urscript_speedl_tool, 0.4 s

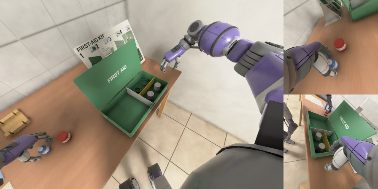R 164 424 481, 0 100 0, -97 0 -26, 49, tips 15 15 125, 24 78 126, 7 78 126, -10 40 66. L -437 515 68, 0 100 0, -9 0 -100, 53, tips 15 -13 125, 24 -81 126, 7 -82 126, -10 -40 66. Base. Head -25 55. Camera 546, 0 82 57, 100 0 0

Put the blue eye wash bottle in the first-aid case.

speedl(in_tool([0.000, 0.000, 0.000, 0.00, 0.00, 0.00]), a=5) # right
rq_move(126) # right
set_thumb([0.000, 0.000, 0.000]) # right
set_index([0.000, 0.000, 0.000]) # right
set_middle([0.000, 0.000, 0.000]) # right
set_ring([0.000, 0.000, 0.000]) # right
speedl(in_tool([0.000, -0.002, 0.001, 0.00, 0.00, 0.00]), a=5) # left
rq_move(142) # left
set_thumb([0.000, -0.016, 0.000]) # left
set_index([0.000, 0.012, 0.000]) # left
set_middle([0.000, 0.015, 0.000]) # left
set_ring([0.000, 0.000, 0.000]) # left
set_base([0.000, 0.000, 0.000])
set_head([0.00, 0.00])
